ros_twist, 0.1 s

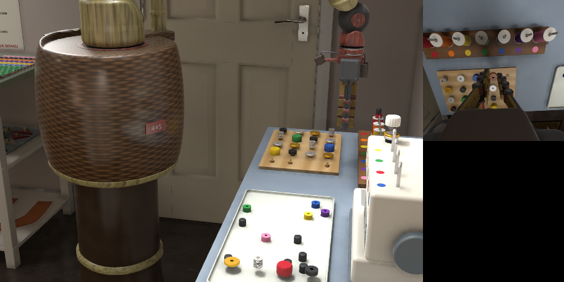R 431 475 123, 0 -1 -100, 56 -83 1, 18. Base. Camera 1300 -800 608, -70 63 -34, 67 74 -1

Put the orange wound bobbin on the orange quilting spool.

twist: {linear: {x: -0.004, y: 0.227, z: 0.027}, angular: {x: 0.00, y: 0.00, z: 0.00}}
gripper: {position: 0.014}
cmd_vel: {linear: {x: 0.000, y: 0.000}, angular: {z: 0.00}}
